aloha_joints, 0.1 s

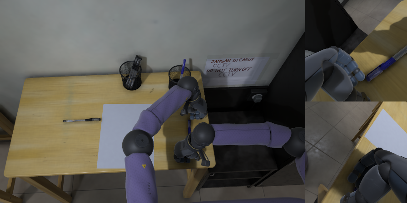R joints 106 -3 -91 84 88 -72 3, 481 109 18, -4 -34 -94, 10 93 -35, 18, tips 17 2 105, 26 36 98, 7 36 98. L joints 115 10 -108 56 -60 69 125, 659 70 19, 3 32 -95, 8 95 32, 22, tips 14 0 105, 26 -38 99, 7 -38 99. Torso joints 136. Camera 168 247 1012, 50 -2 -87, -5 -100 -1
[2.003, 0.175, -1.887, 0.977, -1.040, 1.196, 2.175, 0.26, 0.014, 0.000, 0.105, 0.026, -0.038, 0.099, 0.007, -0.038, 0.099, 1.856, -0.049, -1.588, 1.471, 1.530, -1.260, 0.058, 0.22, 0.017, 0.002, 0.105, 0.026, 0.036, 0.098, 0.007, 0.036, 0.098, 0.136]

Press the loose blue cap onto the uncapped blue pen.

[1.987, 0.156, -1.892, 0.910, -1.044, 1.214, 2.143, 0.26, 0.014, 0.000, 0.105, 0.026, -0.038, 0.099, 0.007, -0.038, 0.099, 1.847, -0.022, -1.596, 1.533, 1.512, -1.254, 0.095, 0.22, 0.017, 0.002, 0.105, 0.026, 0.036, 0.098, 0.007, 0.035, 0.097, 0.136]
